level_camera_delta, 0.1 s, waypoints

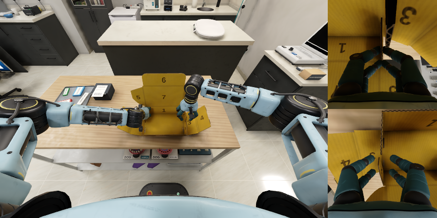R 123 518 351, 0 100 -1, -100 0 0, 32, tips 19 -24 131, 19 24 131, -19 24 131, -19 -24 131. L -119 543 405, 0 72 70, -100 0 0, 0, tips 18 5 130, 19 -7 130, -19 -6 131, -19 4 130. Base. Head 0 52. Camera 621, 0 79 61, 100 0 0

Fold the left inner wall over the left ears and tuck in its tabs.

R500536502501498501490t500505500i500495500m500496500r500504500 L499503501498500500500t501481489i500532478m500530478r500469477 B500500500 E500499
